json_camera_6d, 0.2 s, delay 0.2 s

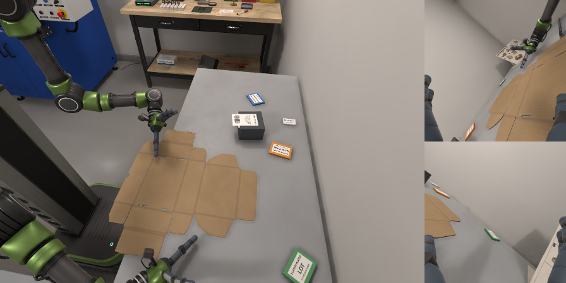R -39 319 594, 92 -38 0, 6 13 -99, 126, tips 0 -103 127, 12 101 129, -12 101 129. L -189 -26 873, 49 50 -72, -40 86 32, 126, tips 0 104 126, 12 -101 129, -12 -101 129. Base. Camera 753, 0 -66 -75
{"right": {"position": [-0.039, 0.319, 0.594], "rotation": [-0.381, -0.914, -0.138, 0.056, 0.126, -0.990], "gripper": 0.126, "thumb": [0.000, -0.103, 0.127], "index": [0.012, 0.101, 0.129], "middle": [-0.012, 0.101, 0.129]}, "left": {"position": [-0.189, -0.026, 0.873], "rotation": [-0.775, -0.136, -0.617, -0.404, 0.858, 0.318], "gripper": 0.126, "thumb": [0.000, 0.104, 0.126], "index": [0.012, -0.101, 0.129], "middle": [-0.012, -0.101, 0.129]}, "base": [0.000, 0.000, 0.000]}

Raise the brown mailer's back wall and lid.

{"right": {"position": [-0.036, 0.319, 0.595], "rotation": [-0.379, -0.913, -0.148, 0.060, 0.136, -0.989], "gripper": 0.126, "thumb": [0.000, -0.103, 0.127], "index": [0.012, 0.102, 0.128], "middle": [-0.012, 0.102, 0.128]}, "left": {"position": [-0.220, 0.001, 0.881], "rotation": [-0.772, -0.230, -0.592, -0.466, 0.838, 0.284], "gripper": 0.126, "thumb": [0.000, 0.104, 0.126], "index": [0.012, -0.103, 0.128], "middle": [-0.012, -0.103, 0.128]}, "base": [0.000, 0.000, 0.000]}
